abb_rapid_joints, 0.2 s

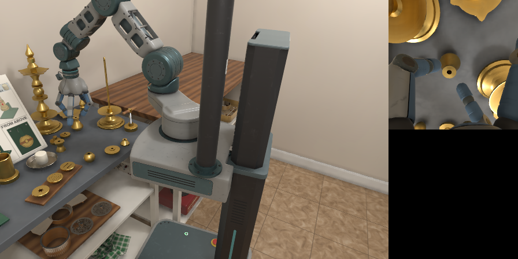R joints 44 -42 36 102 0 42 153, 579 -126 44, 0 0 -100, -90 -44 0, 42, tips 0 -40 158, 122 0 140, 0 21 158, -122 0 140. Torso joints 595. Base. Camera -184 729 579, 24 -84 -49, -95 -30 6
MoveAbsJ [43.9,-42.4,36.2,102.4,0.0,41.6,152.6], vmax, fine, tool0;
g_MoveTo 42.3;
Set_thumb [0.0,-40.1,157.6];
Set_index [122.3,0.0,139.6];
Set_middle [0.0,21.2,157.6];
Set_ring [-122.3,0.0,139.5];
Set_torso [595.1];
Set_base [0.0,0.0,0.0];

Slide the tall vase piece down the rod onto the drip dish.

MoveAbsJ [43.6,-42.0,38.8,102.5,0.1,38.8,152.5], vmax, fine, tool0;
g_MoveTo 32.4;
Set_thumb [0.0,-34.5,157.7];
Set_index [124.0,0.0,138.0];
Set_middle [0.0,16.2,157.6];
Set_ring [-124.0,0.0,138.0];
